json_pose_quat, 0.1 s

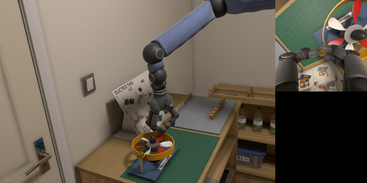R 742 -180 108, -3 -4 -100, 63 77 -6, 10, tips 0 -18 158, 15 9 158, -15 22 162. Base. Camera 359 820 705, 42 -84 -35, -91 -41 -10
{"arm": {"position": [0.742, -0.180, 0.108], "rotation": [0.009, -0.337, -0.941, 0.026], "gripper": 0.010, "thumb": [0.000, -0.018, 0.158], "index": [0.015, 0.009, 0.158], "middle": [-0.015, 0.022, 0.162]}, "base": [0.000, 0.000, 0.000]}

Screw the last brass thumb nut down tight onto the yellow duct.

{"arm": {"position": [0.744, -0.181, 0.107], "rotation": [0.009, -0.340, -0.940, 0.026], "gripper": 0.017, "thumb": [0.000, -0.022, 0.158], "index": [0.015, 0.013, 0.158], "middle": [-0.015, 0.026, 0.162]}}
